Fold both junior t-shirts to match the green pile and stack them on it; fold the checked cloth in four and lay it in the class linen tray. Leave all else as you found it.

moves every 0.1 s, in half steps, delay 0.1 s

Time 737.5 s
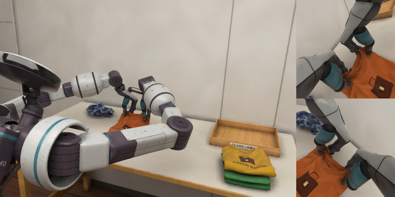C517 R500649642498599487517513598004t521540654i529565654m506563656e535617518 L473649658489599492420486441004t521460654i531434655m505437656e351612614

R487460479508500499500 L485460480504500494500
R487462477508500499500 L485460478505500491500
R487462477508500499500 L485462478505500491500
R486462476508500499500 L484464476504500494500
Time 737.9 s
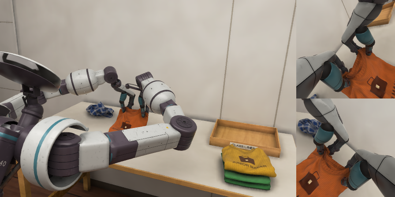C517 R497640637499600494517506598004t521540654i529566654m506563656e538615513 L470640653494600496419493441004t521459654i531434655m505436656e344610615

R488466475508500499500 L484466476504500494500e468486500
R485468474508500499500 L483468474505500491500
R484466472508500499500 L481466473505500491500
R482468471508500499500e514488475 L480468471505500491500
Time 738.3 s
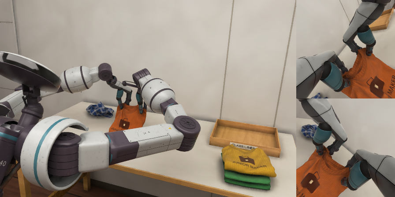C517 R494633632500600501517499599004t521540654i529566655m506563656e540613509 L467633648500600501419500441004t521459654i531433655m505436656e337607615

R482468471510500498500 L480466471505500491500
R484468470510500498500 L482468471505500491500
R484466472510500498500 L482466473506500493500
R485466474508500499500 L483466474506500493500
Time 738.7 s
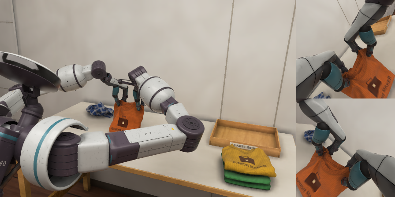C517 R491625626502600508517491598003t521540654i529566655m506563656e543611503 L463625642507600505420508441004t521459654i531433655m505436656e329607614

R485466474510500498500 L482464477505500491500e471486497
R485464474510500498500 L481466475505502491500
R485464474510500498500 L481464473505502491500
R486462476510498498500 L484462476505500491500
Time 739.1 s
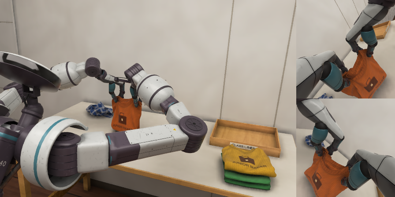C517 R487617620503599516517483597003t521540654i529566655m506563656e545610499 L459617636513599510420516442004t522459654i531433655m505436656e323604614

R487462479510498498500e508484482 L487462479505500491500t502476492
R491460482510500498500 L490460485505500491500
R492460486510500498500 L491460489505500491500
R494458490508500499500 L493458492505500491500
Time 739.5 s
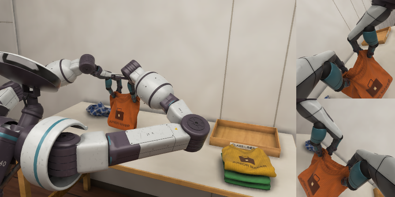C517 R485609616505597524516475596003t521541654i529566655m506563656e547607496 L457609632519597515422524443003t522459654i531433655m505436656e318603613

R497458493508500499500 L495458493505500491500e490486497
R498458494508500499500 L495458493504500494500e490480497
R498460494508500499500 L496460495504500494500
R498464494506500500500 L497464497504500494500
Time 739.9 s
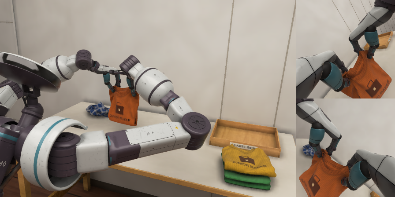C517 R484600615506595530516469594003t521541654i529566655m506563656e547604495 L456599631524595518423530444003t522458654i531433655m505436656e316600612

R499470496504500499500 L497472499503500497500
R500478500504500499500 L497478499
R500484500e502490495 L500484500501500497500
L500492500
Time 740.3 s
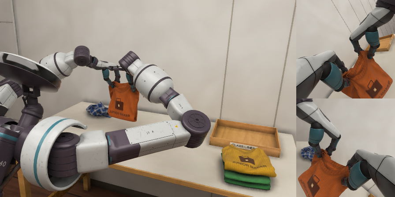C517 R484594615506594533515466593003t521541654i529566655m506563656e547602495 L456594631527594520424533444003t522458654i531433655m505436656e316598612

hold
L500500500
hold
R500500500
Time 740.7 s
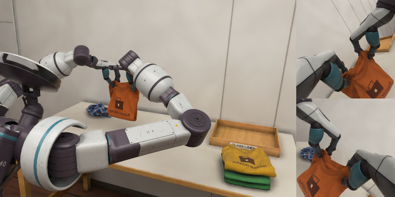C517 R484593615506594534516466593003t521541654i529566655m506563656e547601495 L456593631527594520424534444003t522458654i531433655m505436656e316598612

hold
hold
hold
hold
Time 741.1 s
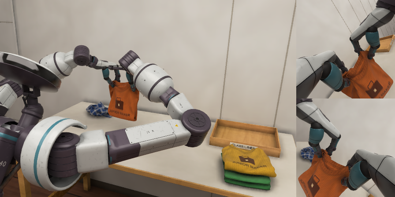C517 R484593615506594534516466593003t521541654i529566655m506563656e547601495 L456593631527594520424534444003t522458654i531433655m505436656e316598612

hold
hold
hold
hold
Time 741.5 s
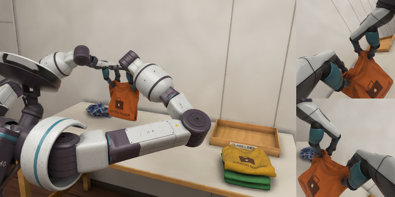C517 R484593615506594534516466593003t521541654i529566655m506563656e547601495 L456593631527594520424534444003t522458654i531433655m505436656e316598612

hold
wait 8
B500499500
B499497500
B498495500
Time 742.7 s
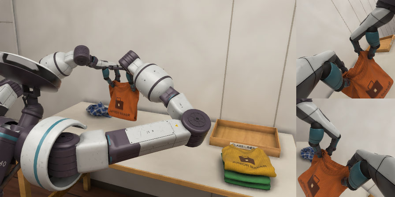C517 R484593615506594533516466593003t521541654i529566655m506563656e547601495 L456593631527594520424534444003t522458654i531433655m505436656e316598612

B498492500
B498490500
B497488500
B496485499
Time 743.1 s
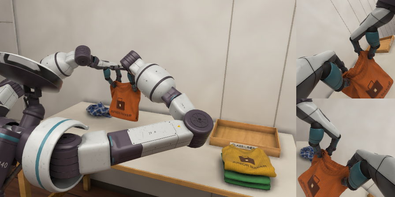C517 R486593613507594534515466593003t521541654i529566655m506563656e549601493 L458593629528594520424534444003t522458654i531433655m505436656e318598610

B495483499
B495481500
B495479500
B494477500
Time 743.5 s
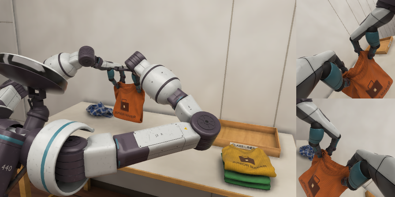C517 R493593608507594533516466593003t521541654i529566655m506563656e555601488 L464593624528594520424534444003t522458654i531433655m505436656e324598605

B493475499
B493473499
B492471500
B492469500
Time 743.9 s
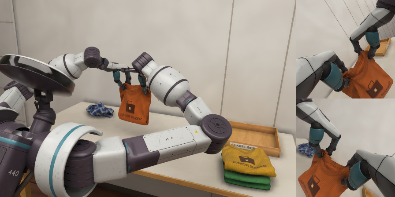C517 R501593600507594533516466593003t521541654i529566655m506563656e564601480 L473593617528594520424534444003t522458654i531433655m505436656e333598599

B492468499
B491466499
B491465500
B491464500
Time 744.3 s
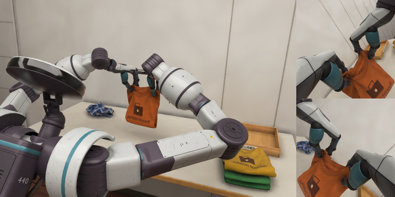C517 R513593591507594533516466593003t521541654i529566655m506563656e575601471 L485593607528594520424534445003t522458654i531433655m505436656e345598590

B490463499
B490462499
B490462499
B489461499
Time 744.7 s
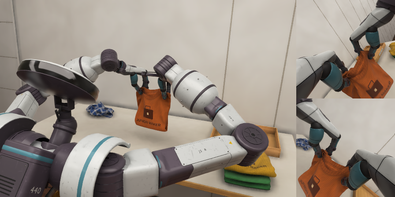C517 R526593580507594533516466593003t521541654i529566655m506563656e588601460 L498593597528594520424534445003t522458654i531433655m505436656e358598579

B489460499
B490460500
B490460500
B489460499
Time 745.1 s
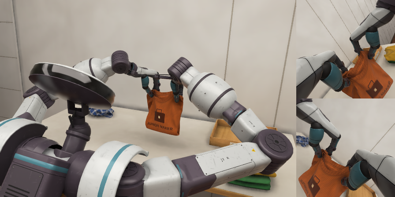C517 R540593569507594534516466593003t521541654i529566655m506563656e602601448 L512593585528594520424534445003t522458654i531433655m505436656e372598568

B489460499
B490460499
B490460499
B490461499
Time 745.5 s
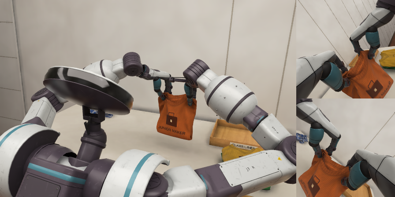C517 R555593557507594533516466593003t521541654i529566655m506563656e616601436 L527593573528594520424534445003t522458654i531433655m505436656e387598556

B490462500
B490463500
B490464499
B491465499
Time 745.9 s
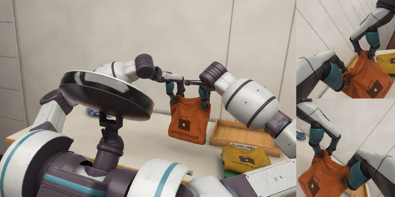C517 R568593546507594533517466593003t521541654i529566655m506563656e630601425 L540593562528594520424534445003t522458654i531433655m505436656e400598545

B491466499
B491468500
B492469500
B493471500
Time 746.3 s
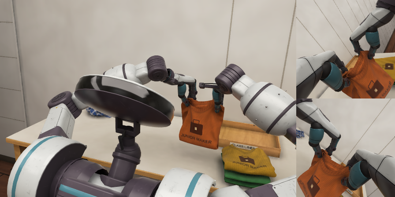C517 R581593536507594533517466592003t521541654i529566655m506563656e642601415 L553593552528594520424534445003t522458654i531433655m505436656e412598536

B493473499
B493474499
B494476499
B494478500
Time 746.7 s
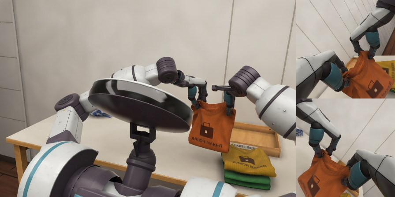C517 R590593527507594533517466592003t521541654i529566655m506563656e651601406 L563593544528594520423534445003t522458654i531433655m505436656e422598528

B495481500
B495483500
B496485500
B497487500
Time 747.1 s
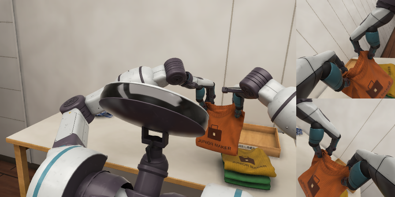C517 R597593521507594533517466592003t521541654i529566655m506563656e658601400 L570593538528594520423534445003t522458654i531433655m505436656e429598522

B497489500
B498492499
B499495500
B499497500
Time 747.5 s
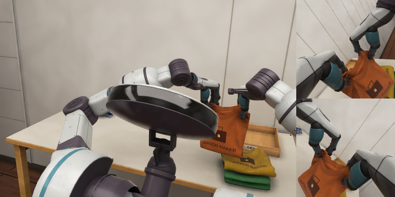C517 R601593518507594533517466592003t521541654i529566655m506563656e662601397 L574593535528594520423534446003t522458654i531433655m505436656e433598519

hold
hold
hold
hold
hold
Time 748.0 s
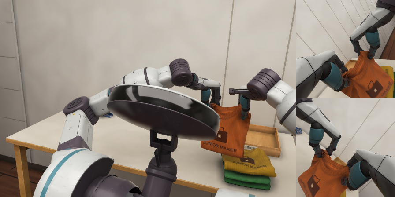C517 R602593518507594533517466592003t521541654i529566655m506563656e663601397 L574593534528594520423534446003t522458654i531433655m505436656e434598518

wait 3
R511500496500496500500 L510500492500496500500
R526500490500490500500 L522500480500490500500
R543500485501486502500 L537500468500486500500
R555500480501482502500 L545500462500482500500
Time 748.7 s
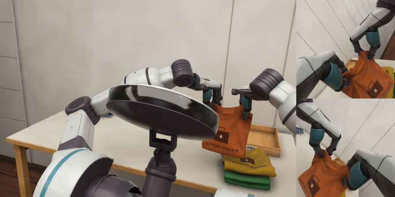C517 R604593517506594533514466593003t521541654i529566655m506563656e664602394 L576593533527594520425534443003t522458654i531433655m505436656e437597519

R556500479500480500500 L547502462500480500500
R553502481500480500500 L544504461501482502500e561476501
R549502482501482502500 L540506465501484502500e558474498
R545502484499484503500 L537504468500484500500e557476497
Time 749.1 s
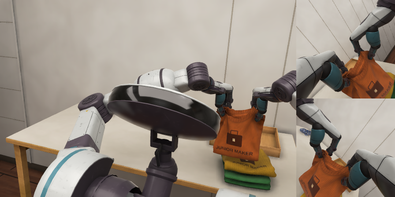C517 R615593513501594534501466594003t522541654i529566655m506563656e667606383 L586594525524594524434534433003t522458654i531433655m505436656e450593519

R539502484498486501500 L534508471500484500500
R536504488500488500500 L531510475500486500500
R530504490500490500500e504504477 L526510479501490502500
R525504492498490501500e503502481 L521510483501492502500
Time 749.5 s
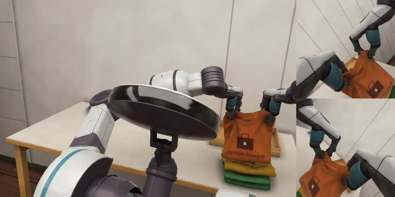C517 R624594510497594534491466594003t522541654i529566655m506563656e668608376 L593595519521594526442533426003t521458653i531433655m505436656e462589519

R519504493498492501500e502502488 L516510485500492500500
R513506495498496501500e502502488 L511512489500494500500
R509506496498498501500 L509516494
R504508499 L504520499498498501500
